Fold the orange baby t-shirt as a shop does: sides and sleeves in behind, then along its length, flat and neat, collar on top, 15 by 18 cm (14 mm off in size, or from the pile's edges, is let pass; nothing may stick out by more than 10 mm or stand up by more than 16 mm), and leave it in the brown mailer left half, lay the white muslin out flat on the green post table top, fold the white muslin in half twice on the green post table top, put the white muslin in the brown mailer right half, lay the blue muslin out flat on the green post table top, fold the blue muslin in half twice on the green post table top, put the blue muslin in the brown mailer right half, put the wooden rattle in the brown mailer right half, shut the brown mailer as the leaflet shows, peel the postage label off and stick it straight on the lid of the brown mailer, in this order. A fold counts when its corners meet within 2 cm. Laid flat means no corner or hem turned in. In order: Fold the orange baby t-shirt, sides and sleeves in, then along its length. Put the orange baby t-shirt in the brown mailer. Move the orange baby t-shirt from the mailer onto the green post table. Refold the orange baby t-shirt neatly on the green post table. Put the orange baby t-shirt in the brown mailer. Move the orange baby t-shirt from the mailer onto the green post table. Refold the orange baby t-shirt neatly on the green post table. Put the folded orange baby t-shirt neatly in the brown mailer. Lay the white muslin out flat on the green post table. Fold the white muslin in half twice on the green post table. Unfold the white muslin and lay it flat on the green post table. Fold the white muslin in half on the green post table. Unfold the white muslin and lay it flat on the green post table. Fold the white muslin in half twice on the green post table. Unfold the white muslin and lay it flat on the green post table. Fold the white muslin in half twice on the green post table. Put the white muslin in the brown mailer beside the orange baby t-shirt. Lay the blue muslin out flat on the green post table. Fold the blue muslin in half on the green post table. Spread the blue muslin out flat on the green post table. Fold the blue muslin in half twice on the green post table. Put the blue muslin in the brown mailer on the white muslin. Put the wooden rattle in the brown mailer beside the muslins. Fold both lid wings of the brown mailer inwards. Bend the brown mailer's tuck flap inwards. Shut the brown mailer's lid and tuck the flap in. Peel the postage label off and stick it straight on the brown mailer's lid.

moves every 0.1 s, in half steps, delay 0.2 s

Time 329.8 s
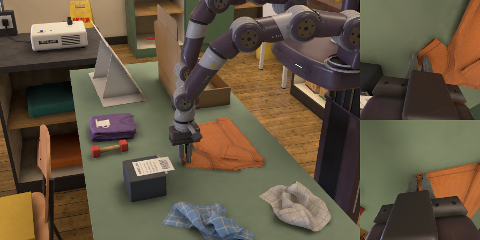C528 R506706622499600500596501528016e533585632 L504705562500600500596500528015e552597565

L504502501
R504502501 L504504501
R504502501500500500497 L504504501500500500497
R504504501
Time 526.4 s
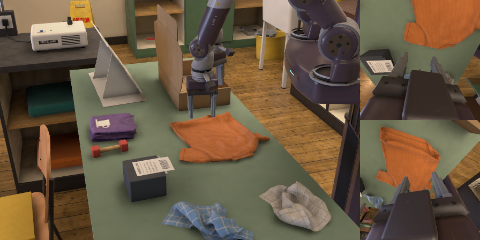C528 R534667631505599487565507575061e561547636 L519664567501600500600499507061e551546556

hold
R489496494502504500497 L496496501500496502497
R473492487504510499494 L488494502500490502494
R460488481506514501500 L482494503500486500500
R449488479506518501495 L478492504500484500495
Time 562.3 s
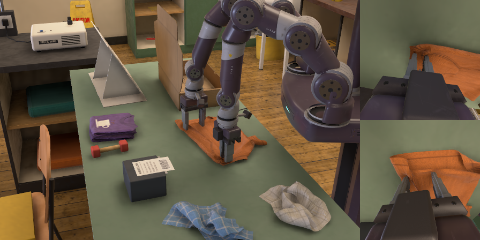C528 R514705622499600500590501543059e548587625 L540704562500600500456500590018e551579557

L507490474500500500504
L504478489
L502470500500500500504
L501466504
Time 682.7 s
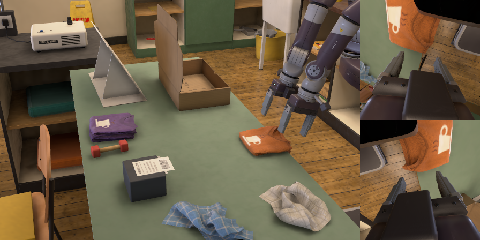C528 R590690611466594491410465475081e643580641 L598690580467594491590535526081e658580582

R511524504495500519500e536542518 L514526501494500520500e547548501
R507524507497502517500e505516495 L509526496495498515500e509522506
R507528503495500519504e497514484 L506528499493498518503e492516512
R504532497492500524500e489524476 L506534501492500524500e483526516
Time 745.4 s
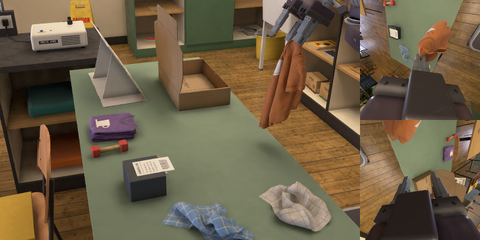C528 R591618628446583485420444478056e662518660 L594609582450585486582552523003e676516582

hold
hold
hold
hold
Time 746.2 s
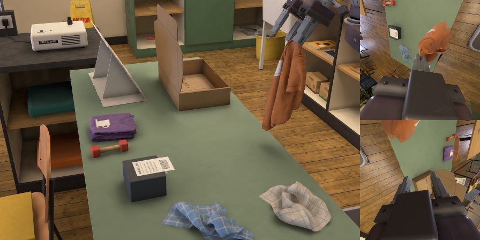C528 R591618628446583485420444478056e662518660 L594609582450585486582552523003e676516582

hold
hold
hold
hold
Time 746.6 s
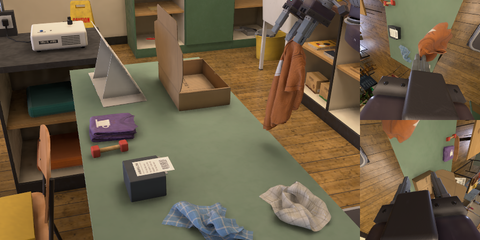C528 R591618628446583485420444478056e662518660 L594609582450585486582552523003e676516582

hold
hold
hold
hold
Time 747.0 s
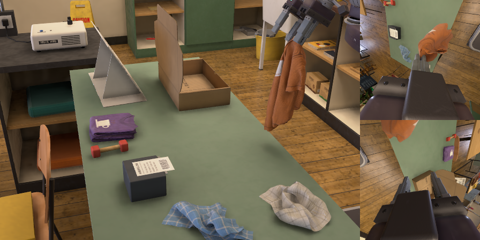C528 R591618628446583485420444478056e662518660 L594609582450585486582552523003e676516582

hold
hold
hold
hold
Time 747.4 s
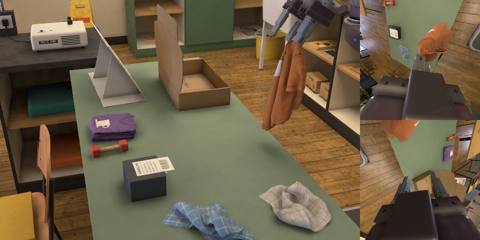C528 R591618628446583485420444478056e662518660 L594609582450585486582552523003e676516582

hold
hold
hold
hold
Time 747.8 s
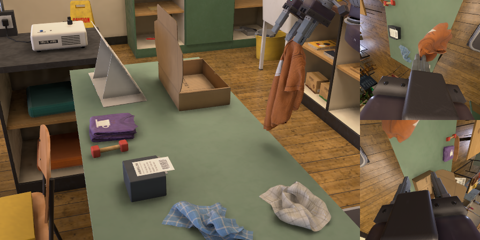C528 R591618628446583485420444478056e662518660 L594609582450585486582552523003e676516582

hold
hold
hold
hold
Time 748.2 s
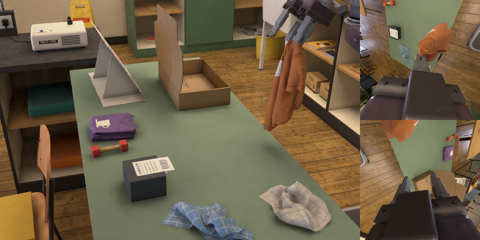C528 R591618628446583485420444478056e662518660 L594609582450585486582552523003e676516582

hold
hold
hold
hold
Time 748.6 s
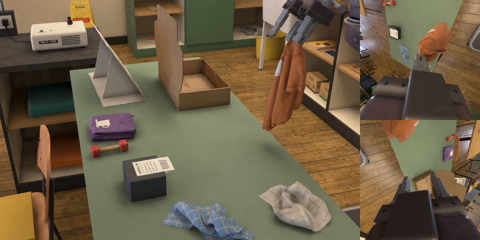C528 R591618628446583485420444478056e662518660 L594609582450585486582552523003e676516582

R504500499496502499500 L502500500502496500500
R504502497491504498500 L502500500504490499500
R503506495489504498500 L502500498508486499500
R505508495487504496500 L502502498510484500500
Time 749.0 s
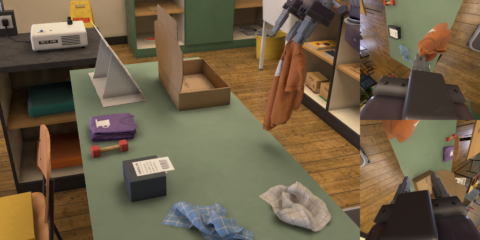C528 R591618628447583484419444480056e662519660 L594609582450586485582552525003e675516582

R505508495483506495500 L500502498510482500500
R505508493481508495500 L500502498510478498500
R507508493481508495500 L500502498512478498500
R507508495483506495500 L502502500512478498500
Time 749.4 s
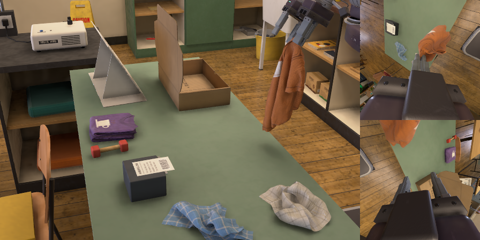C528 R592620627448583477417445490056e663522661 L594610582453587485578549540003e673516582

R505508495483506495500 L502502498512478498500
R505508493481508495500e492506500 L500502498512478500500
R505508493481508495500e486502499 L500502498512478500500
R503508495481506495500e483500497 L500502498512478498500e494502499
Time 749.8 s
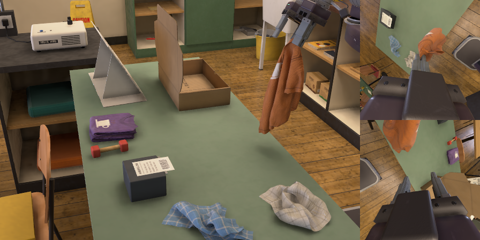C528 R592622625450581468415448502056e663524662 L593610581457589486570543557003e672517582

R505508495481506495500e483502497 L500502498512478498500
R505508493481508495500e479500496 L502502498512478498500e496504499
R505508493481508495500e477502494 L502502498512478498500
R505508493481508495500e475500497 L500502498512478498500e494504499
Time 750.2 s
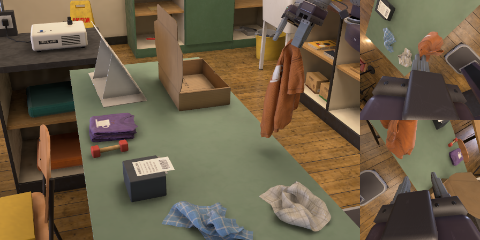C528 R593624624451577459413452514056e659524662 L593611581461591487560536572003e670518582

R507506493483506495500e475502495 L500502498512478500500
R504506491483506495500e473502495 L500502500510478500500e498502498
R506508491483508495500e471502495 L502502500510478498500e498506500
R507506493483508495500 L500502498510478498500
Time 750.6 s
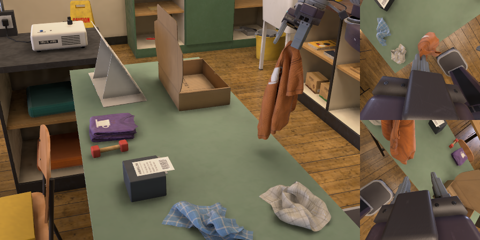C528 R593626622451573452413458526056e653524661 L592612580464593489547528584003e668518581

R505504493485508495500 L500502498508478499500
R504506491484508493500 L502502498508476499500
R506506491484508493500 L502502498508476499500
R506506491486506492500 L500502498508476499500
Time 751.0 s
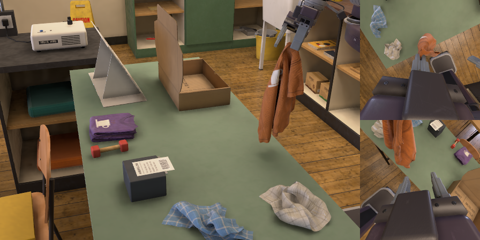C528 R594628620451568446413466536056e649526660 L592613580467594490532521592003e667520581

R506506489487506494500 L500502498508476499500
R506504489485508495500 L502504498508476499500
R506504489484508493500 L502504498508478499500
R506506489484508493500 L500502498508478499500
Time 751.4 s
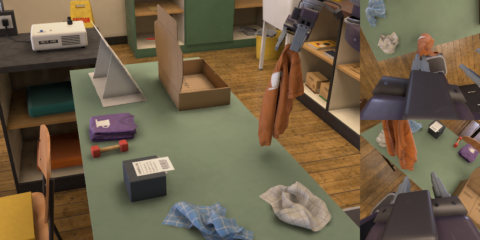C528 R594630618451565441414475544056e645528659 L591614580471595490514515598003e665521581

R506506489484508493500 L500502498508476499500
R506504489485506495500 L500502500508476499500
R506504489485506495500 L500502500508476499500
R506504489484508493500 L502502498508478499500
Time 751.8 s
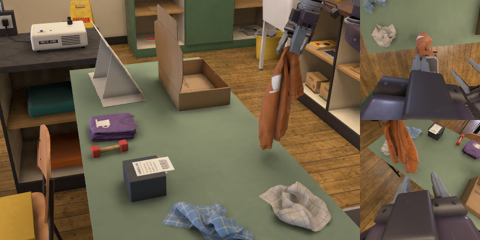C528 R595631615451560437416486552056e642531658 L591615579474596491496509600003e663522581

R504504489487508494500 L502502498508480499500
R504502491489506496500 L500502500508482499500
R505502495491504496500 L500502500506484499500
R506502497493504495500 L502500498504488499500
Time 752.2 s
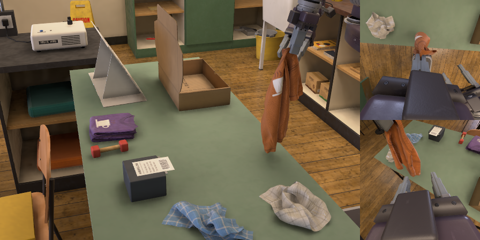C528 R596633613450555433418495557056e640534657 L590616579477597493480503598003e661523580

R504500497496502499500
hold
hold
hold
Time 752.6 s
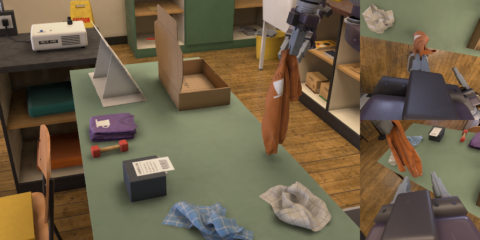C528 R596633612450553432420500559056e639535656 L590616579478597494473500596003e661523580

hold
hold
hold
L502498502500498500500
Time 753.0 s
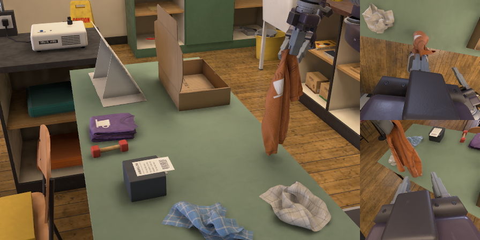C528 R596633612450553432419500559056e639535656 L590616579478597494473500596003e661523580

hold
hold
hold
hold
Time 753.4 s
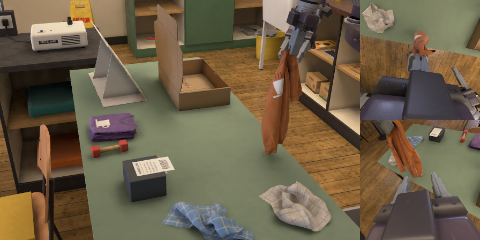C528 R596633612450553432419500559056e639535656 L590616579478597493472500596003e661523580

hold
R499500494498496500497
R494500489498492500500
R489498484496488501500
R486500480496484503493
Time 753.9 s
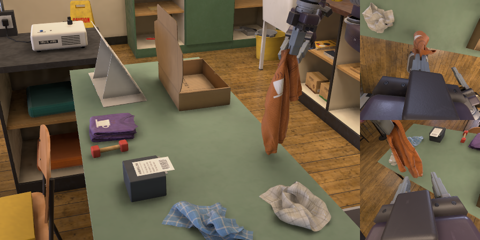C528 R596633611451553430418500558053e637535656 L590616579478597493472500596003e661523580

R486502478496480503500
R485500476494480503496
R485500474494480503500
R487500474494480503500
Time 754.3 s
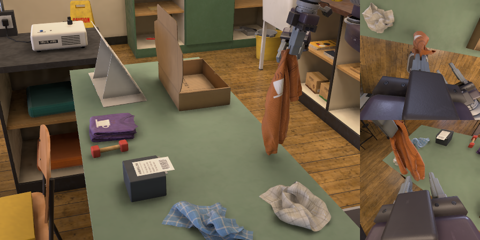C528 R592634606460550423411500546042e632539656 L590616579478597493472500596003e661523580

R489502474496484501500
R489504472498490500497
R492504471498492502500
R492506471498494502500
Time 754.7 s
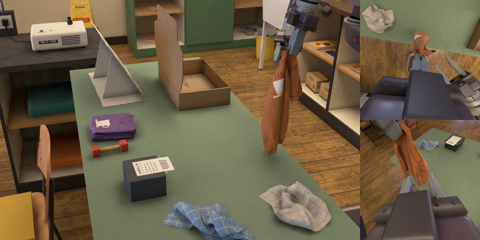C528 R588634600470547417406501534039e627542655 L590616579478597493472500596003e661523580

R492508471498494500500
R494508471498496500500
R494508471
R494508471500498500500
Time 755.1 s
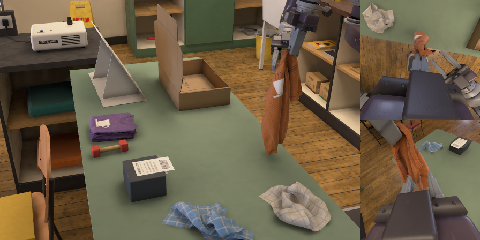C528 R586636594474546415404500529039e624546651 L590616579478597493472500596003e661523580

R497508474
R498506478
R497504482
R497502486
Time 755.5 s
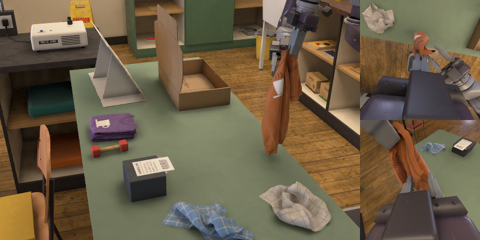C528 R585639587476546415404501528039e623549647 L590616579478597493472500596003e661523580

hold
R502498500
hold
hold
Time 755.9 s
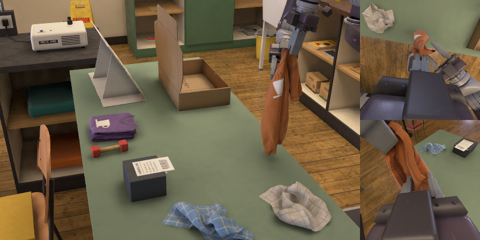C528 R584639585475546415404501528039e623549645 L590616579478597493472500596003e661523580

hold
hold
hold
hold
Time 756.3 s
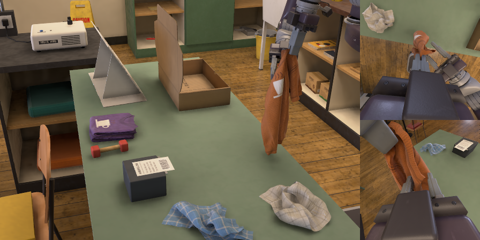C528 R584639585475546415404501528039e623549645 L590616579478597493472500596003e661523580

hold
hold
hold
hold
hold
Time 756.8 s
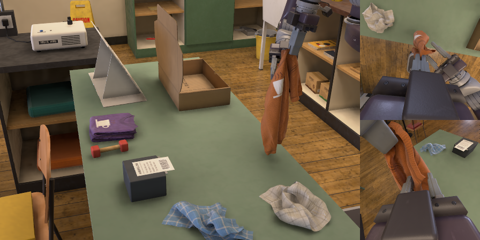C528 R584639585475546415404501528039e623549645 L590616579478597493472500596003e661523580

R502500500500500500481
hold
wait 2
R502498502500500502490
R502498502500500502490
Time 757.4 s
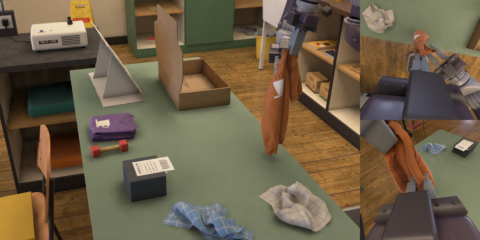C528 R584640585475546415404501528020e623550645 L590616579478597493472500596003e661523580

R502498500500500500495
R502498500500500500495
hold
hold
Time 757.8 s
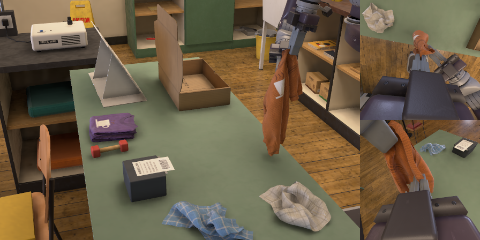C528 R584640585475546415404500528006e623550645 L590616579478597493472500596003e661523580

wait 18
R503496504500500502500 L502498500498504502500
R501494508503500506500 L502500500496510503500
R502494512508498509500 L502500502496516501500
R503492514508498509500 L502498502496518501500
R501492516510498510500 L502500502494520501500
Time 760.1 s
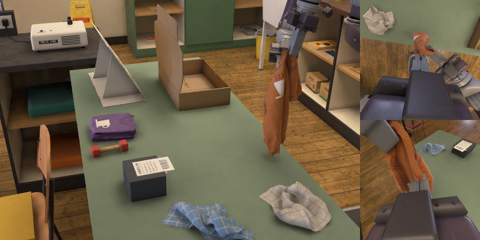C528 R584639586474547416404497528006e624548646 L590617579477597493478502597003e661523580

R499492516510498512500 L502502502492522501500
R501492518510498512500 L502500502492524501500
R501490518510498512500 L502500502492524501500
R501490518510498512500 L502500502492524501500
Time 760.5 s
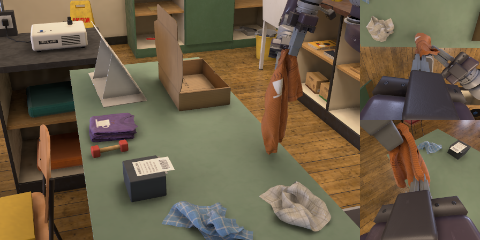C528 R584638589471551419404487526006e626545648 L590617579475597492494507600003e661523580

R501492516512498512500 L502500502494524501500
R501490516513498514500 L502500502494524501500
R501490514510498512500 L502500500492524501500
R501490514512500510500 L502500500492524501500
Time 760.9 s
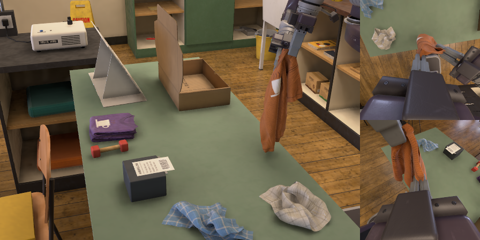C528 R583636593467555423406475522006e630541650 L590618579473596492512512599003e662523581

R501490514514502510500 L502502502492524501500
R501488514516504507500 L502502502492522501500
R503488514517504505500 L502500502492522501500
R503488514517504505500 L502500500492524501500
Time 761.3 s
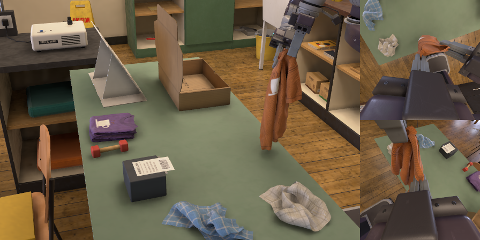C528 R583634597463559429408466520006e634537650 L590618579470595491530518594003e662523581

R501486514518502507500 L502502500490524502500
R501486514518502507500 L502502502490524500500
R501486514515504505500 L502500502492524500500
R500486512515504505500 L502500502492522501500
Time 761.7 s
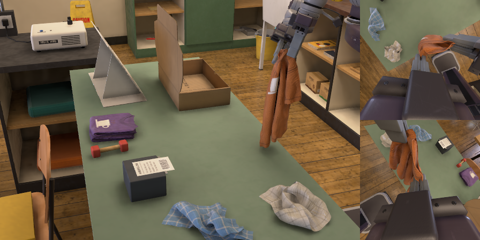C528 R583631600458566438410459517006e639533651 L590619580468594490546525585003e662523581

R500488512518504507500 L502502502492522501500
R500488512518502507500 L502502500492524501500
R500488510517502505500 L502502500490524502500
R500488510519500505500 L502500502490522502500
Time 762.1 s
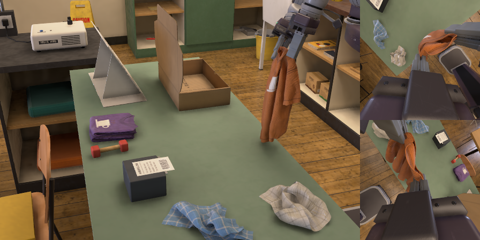C528 R583629603453571448413453514006e644530651 L590620580466594490561530574003e663522581

R502488510523496504500 L502500502488522502500
R502488510525494501500 L502502502489522504500
R500488510525494501500 L502502502489520504500
R500490510525494501500 L500500500489520504500
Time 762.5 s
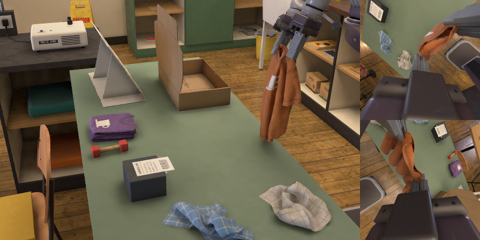C528 R582627605452578459414449505006e648527651 L590620580463592488572537559003e663522582

R500490510525494501500 L502500500489522504500
R501490508523494504500 L502500502489522504500e500496502
R501488508523494504500 L500500502489522504500
R500488510523494502500 L502502502489520504500
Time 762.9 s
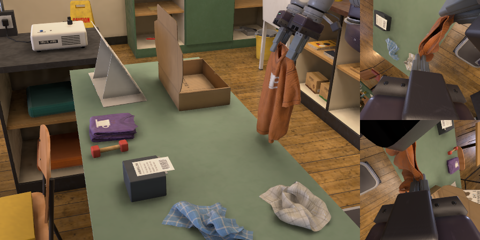C528 R582625607453584472415449491006e649525649 L589621580458590487579543543003e664522582

R501492508520496500500 L502500500491516504500
R501492506514498501500 L502498500492514501500
R501492504511498502500 L502500502494510501500
R503496504506498501500 L502500502
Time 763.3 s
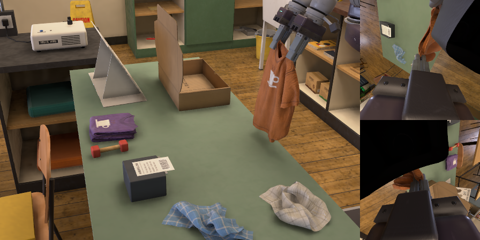C528 R582623609453587484416450480006e649524647 L589621580454588486583548528003e665522582

R502498502 L502498502500502500500
hold
hold
L502498500
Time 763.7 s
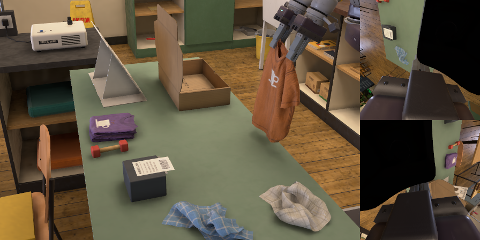C528 R582622609452587487416451477006e649524647 L589621580453587487584549524003e665522583

hold
hold
hold
hold
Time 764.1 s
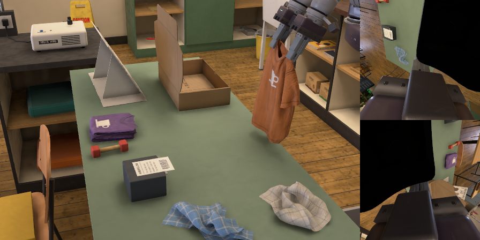C528 R582622609452587487416451477006e649524647 L589621580453587487584549524003e665522582

hold
hold
hold
hold
